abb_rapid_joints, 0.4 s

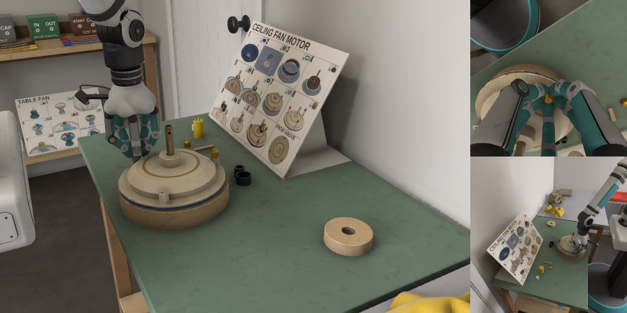R joints -35 15 132 0 33 28, 375 223 87, 0 0 -100, 99 12 0, 12, tips 0 -15 146, 14 -4 146, 8 11 146, -8 11 146, -14 -4 147. Torso joints 661. Base. Camera 197 -640 511, 38 80 -46, 90 -43 -1
MoveAbsJ [-35.2,15.4,131.6,0.3,32.9,27.7], vmax, fine, tool0;
g_MoveTo 12.1;
Set_thumb [0.0,-14.7,145.9];
Set_index [14.1,-4.0,146.4];
Set_middle [8.3,11.1,146.2];
Set_ring [-8.2,10.9,145.9];
Set_little [-13.8,-3.6,146.8];
Set_torso [660.9];
Set_base [0.0,0.0,0.0];

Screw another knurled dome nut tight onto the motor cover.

MoveAbsJ [-35.2,15.4,131.7,0.2,32.9,77.0], vmax, fine, tool0;
g_MoveTo 0.0;
Set_thumb [0.0,-9.0,143.3];
Set_index [4.8,-2.3,141.6];
Set_middle [0.3,4.1,141.2];
Set_ring [-2.6,3.2,140.8];
Set_little [-1.5,-2.8,140.2];
